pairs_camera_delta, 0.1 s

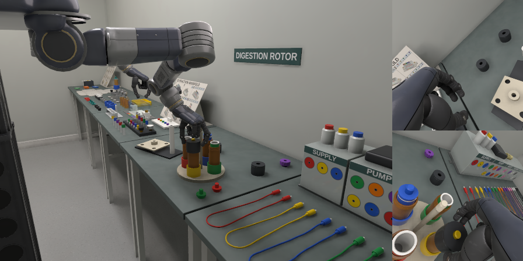R -9 39 975, 1 96 29, 96 7 -27, 58, tips 14 10 124, 24 83 125, 6 83 125, -10 40 63, -22 40 56. L -265 -172 1319, 1 96 29, -93 11 -34, 23, tips 15 -28 124, 24 -66 125, 6 -66 125, -10 -40 66, -22 -39 60. Base. Camera 1245, -1 -96 -29

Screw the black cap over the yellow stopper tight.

R: position x=+1 y=+1 z=+0 rotation rx=-0.3 ry=-26.1 rz=-7.8 grip=-3 thumb thumb_x=+1 thumb_y=+3 thumb_z=+0 index index_x=+0 index_y=-2 index_z=+0 middle middle_x=+0 middle_y=-2 middle_z=+0 ring ring_x=+0 ring_y=+0 ring_z=+1 little little_x=+0 little_y=-1 little_z=+2 | L: position x=+0 y=+0 z=+0 grip=-1 thumb thumb_x=+0 thumb_y=+0 thumb_z=+0 index index_x=+0 index_y=+1 index_z=+0 middle middle_x=+0 middle_y=+0 middle_z=+0 ring ring_x=+0 ring_y=+0 ring_z=+0 little little_x=+0 little_y=+0 little_z=+0 | base forward=+0 left=+0 turn_left=+0.0
